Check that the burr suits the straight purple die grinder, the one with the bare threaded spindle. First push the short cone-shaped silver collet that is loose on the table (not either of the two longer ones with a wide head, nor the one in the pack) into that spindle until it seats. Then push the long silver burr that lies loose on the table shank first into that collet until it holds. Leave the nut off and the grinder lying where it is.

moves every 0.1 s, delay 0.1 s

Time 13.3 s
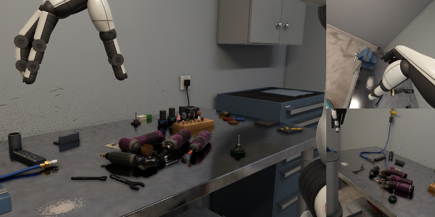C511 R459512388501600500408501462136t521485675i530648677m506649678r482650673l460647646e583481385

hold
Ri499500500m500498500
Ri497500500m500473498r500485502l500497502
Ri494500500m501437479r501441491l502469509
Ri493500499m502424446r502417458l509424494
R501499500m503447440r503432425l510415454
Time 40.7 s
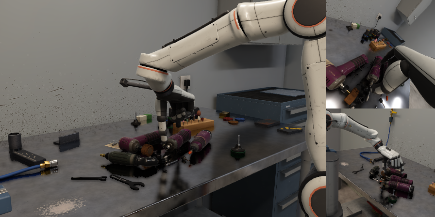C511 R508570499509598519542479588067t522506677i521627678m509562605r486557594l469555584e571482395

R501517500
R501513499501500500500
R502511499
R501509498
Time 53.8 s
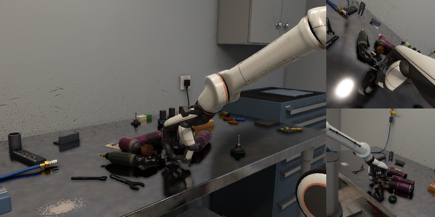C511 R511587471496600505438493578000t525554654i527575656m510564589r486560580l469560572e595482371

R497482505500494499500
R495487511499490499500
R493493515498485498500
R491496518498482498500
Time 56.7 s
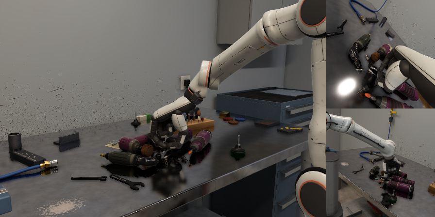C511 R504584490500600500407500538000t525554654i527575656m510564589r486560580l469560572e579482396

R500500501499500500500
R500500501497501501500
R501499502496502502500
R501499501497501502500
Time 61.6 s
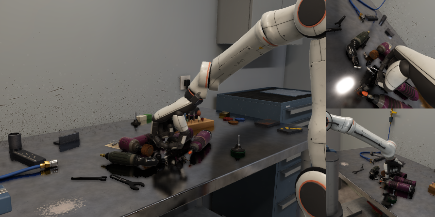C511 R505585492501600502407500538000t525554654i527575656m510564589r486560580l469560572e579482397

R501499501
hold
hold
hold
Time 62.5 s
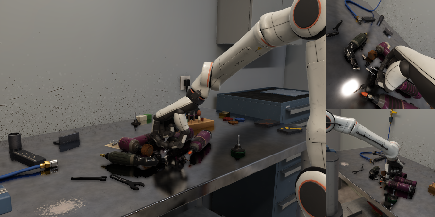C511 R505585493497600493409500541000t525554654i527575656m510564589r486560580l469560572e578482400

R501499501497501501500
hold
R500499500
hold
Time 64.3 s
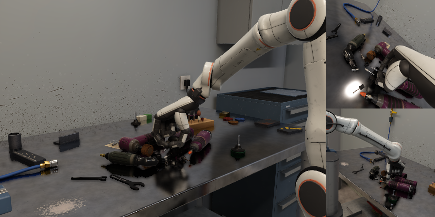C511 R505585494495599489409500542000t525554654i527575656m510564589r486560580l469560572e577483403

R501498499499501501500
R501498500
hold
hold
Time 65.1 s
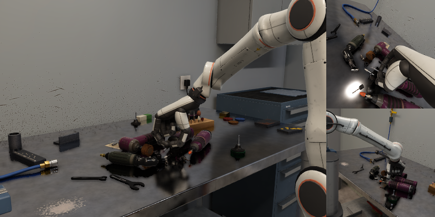C511 R505584494494599488410500543000t525554654i527575656m510564589r486560580l469560572e577483403

hold
hold
R500500500
hold
R500499500
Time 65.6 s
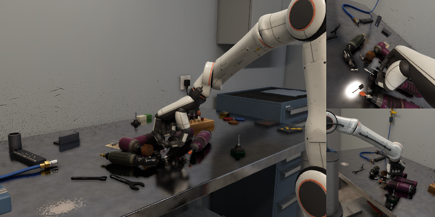C511 R505584494494599488410500543000t525554654i527575656m510564589r486560580l469560572e577483403

hold
R501499499
hold
R501499500
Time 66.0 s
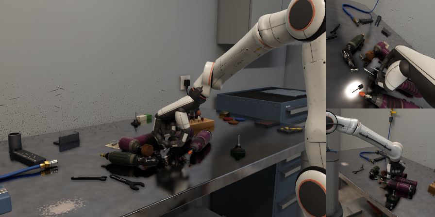C511 R506584494494599488410500543000t525554654i527575656m510564589r486560580l469560572e577483403

hold
R500499500
R500499500
hold
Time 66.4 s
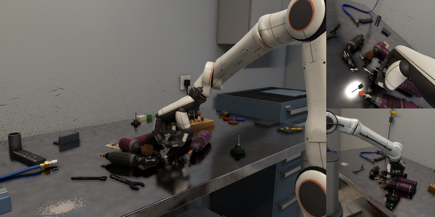C511 R506584495494599488410500543000t525554654i527575656m510564589r486560580l469560572e577483403

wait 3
R500499500
hold
R501499500
R501499500
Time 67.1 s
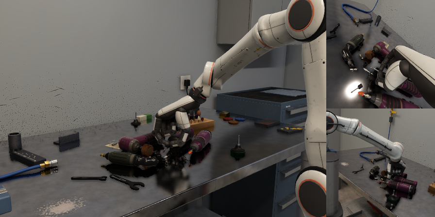C511 R506584495494599488410500543000t525554654i527575656m510564589r486560580l469560572e577483404

R501499501
hold
hold
R501500500
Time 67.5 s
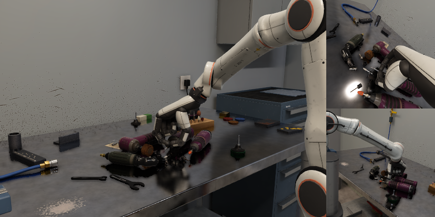C511 R506584495494599488410500543000t525554654i527575656m510564589r486560580l469560572e577483404

hold
hold
R500499499t499505498i501494496r499501499
Rt500504499i501496498r500501500
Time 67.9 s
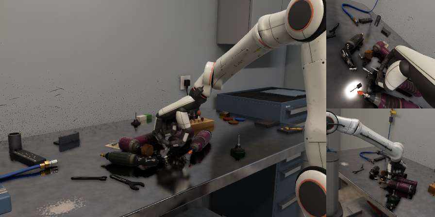C511 R506584496494599488410500543000t525554654i527575656m510564589r486560580l469560572e577483404

Rt500501499i500499499
Rt500499500i500501500r500499500
Rt500498500r500499500
Rt500498500i500502500
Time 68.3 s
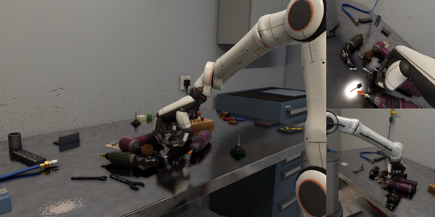C511 R506584496494599488410500543000t525554654i527575656m510564589r486560580l469560572e577483404

Rt500497500i499503500
Rt500495500i499508500m500500503r500499502l500499502
Rt500497500m500499504r500496505l501496504
Rm499497511r500498508l500498506
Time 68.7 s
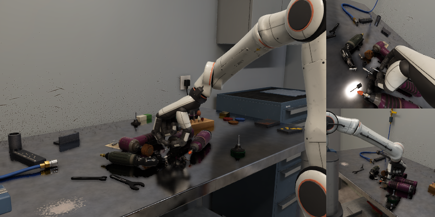C511 R506584496494599488410500543002t525549654i526581656m510564591r486559581l469559573e577483404

Rm499498511l502497506
Rm499500509r500500504l501499508
Rr500500503
Rm500500503r500500503l500500503
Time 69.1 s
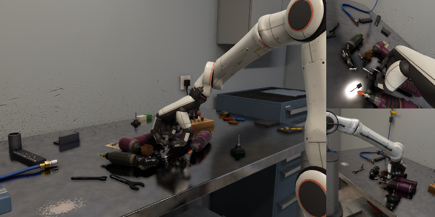C511 R506584496494599488410500543003t525549654i526584656m509561602r486557589l470555582e577483404

Rr500500503l500500502
Rm500500502r500500503
Rt500497500i499503500
R500498499t500491500i499509500m500501501r500500502
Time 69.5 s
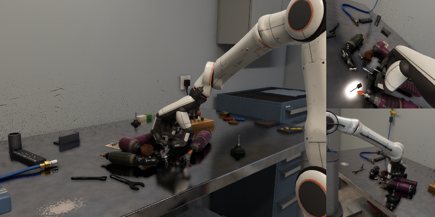C511 R506584496494599488410500543003t525549654i526584656m509561605r486557593l470555585e577483404

R499496498501500500500t499486501i498514500
R499491497502502500500t497484506i497516505
R499487496503505499500t496485514i497516515
R499483495505508497500t498486519i498515520
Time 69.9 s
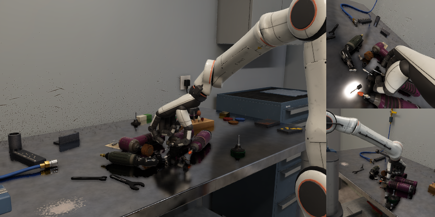C511 R506582495494599490411499545028t523532658i523602660m509562606r486557594l470555585e578483402

R498482495507510496500t501485515i500511513
R499484496507508496500t501482508i500515506
R499489497505505497500t500482502i500517501
R499494499503503499500t500481500i500519500
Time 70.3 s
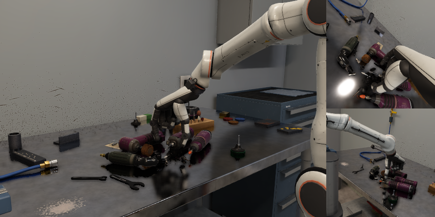C511 R506575494499600499417499556060t522511677i521622678m509562606r486557594l470555585e581481393

R500498499t500482500i500518500
Rt499483499i500516499
Rt499489498i500509498
hold
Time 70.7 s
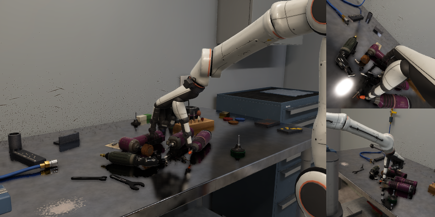C511 R506574494499600501418499557097t521486676i521646677m509562606r486557594l470555585e582481391

hold
hold
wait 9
R500499500500504500500
R501498500500508500500
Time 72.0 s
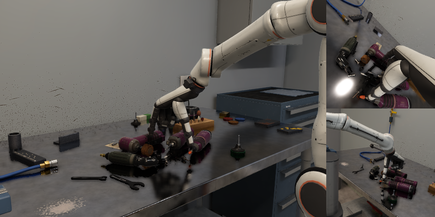C511 R506574494499600501419499558099t521484675i521648676m509562606r486557594l470555585e581481391

R501497501501512500500
R501496501502516500500
R501496502503518501500
R502496502503519501500
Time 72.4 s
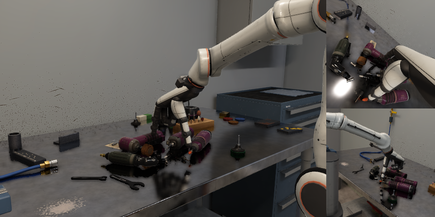C511 R506573495499600502432498573099t521484675i521648676m509562606r486557594l470555585e583481388

R502496502502518500500
R501496501502518500500
R501496501503519500500
R501496502503519500500
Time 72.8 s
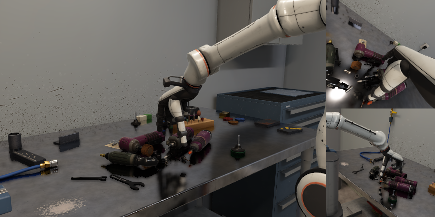C511 R507572497499600506458494591099t521484675i521648676m509562606r486557594l470555585e585481384

R501496502502519500500
R501497502502519500500
R501497502503519500500
R501496503503519499500
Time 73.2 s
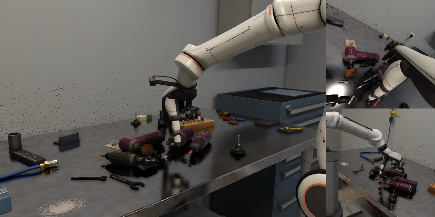C511 R507570498500600510486490599099t521484675i521648676m509562606r486557594l470555585e584481386

R501496503502519499500
R501496502502518500500
R501497502502518500500
R501497502502519500500
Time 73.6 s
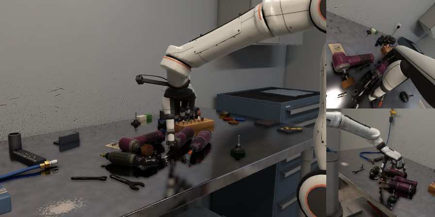C511 R508568499502599513513487598099t521484675i521648676m509562606r486557594l470555585e580481389

R501497502501519500500
R501497501501517500500
R501498501501514500500
R500499501501510499500
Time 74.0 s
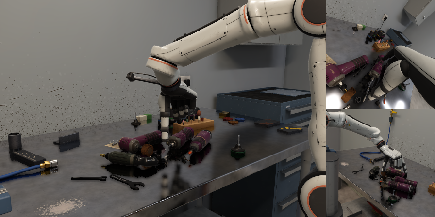C511 R508567500504599514536485592099t521484675i521648676m509562606r486557594l470555585e575482393

R500499500500505499500
hold
hold
hold
hold
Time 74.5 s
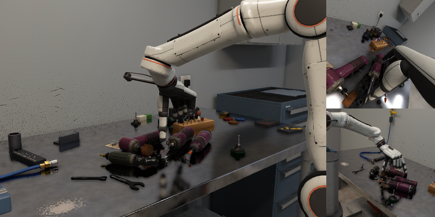C511 R509567501506599514542485589099t521484675i521648676m509562606r486557594l470555585e572482395

hold
R501499500
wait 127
R501504500
R501509500
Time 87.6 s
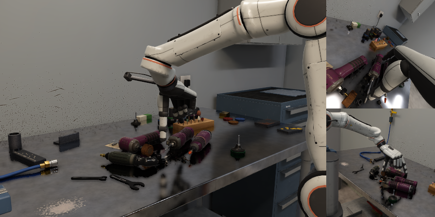C511 R509567501506599514542485590099t521484675i521648676m509562606r486557594l470555585e572482395

R502515500501499499500
R502518500
R502516500
R502513499
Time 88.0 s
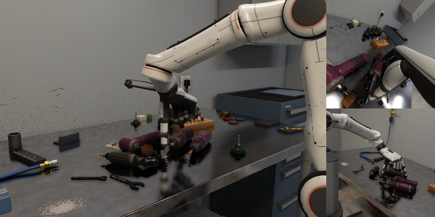C511 R509573501507599515541484590099t521484675i521648676m509562606r486557594l470555585e571482396

R501510499
R500508499
R501507498
R501507499
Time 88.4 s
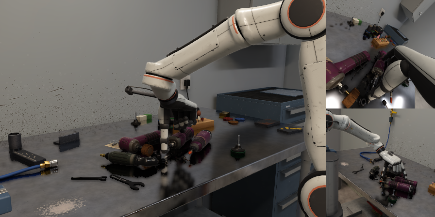C511 R510577501507599516541483590100t521484675i520649676m509562606r486557594l470555585e570483397

R501506499i502498501
R502506499498500500500i502497501
hold
R501505500i501496501
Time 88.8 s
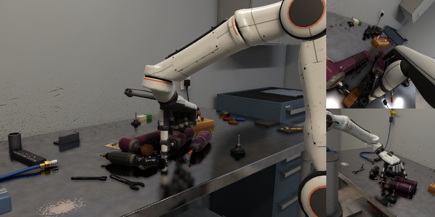C511 R510578501507598518541481589101t521484675i521651675m509562606r486557594l470555585e570483397

Ri501495502
Rt501506502i501491504
R501504501t500510502i500485504
R501504502496500501500t500505501i500487502
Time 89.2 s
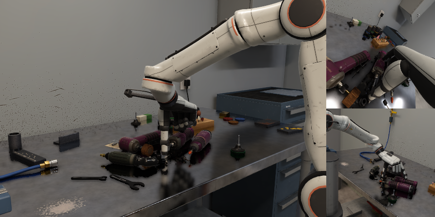C511 R510578501508598518541480589099t521486676i521649676m509562606r486557594l470555585e570483397

R502505503t500501500i500488501
R502506502t501505502i501495502m500500499r499500499l501500499
R501505501496500502500t501513503i501488504m500500496r499500496l501501497
Rt501521504i502481505m500499495r500500496l501501496
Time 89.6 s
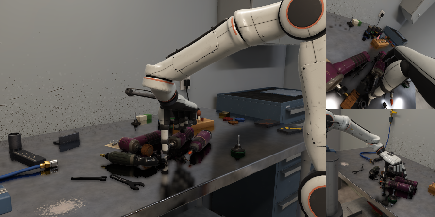C511 R510577502507598517540481590095t521489676i520647677m509562605r486557593l470555584e570483397

Rt501520503i502478505m500500495r500500496l501501496
Rm500500495r500500496l501501496
Rt501509501i501485503m500500496r500500496
Rt501505500i501486502m500500496r500501496l500501497
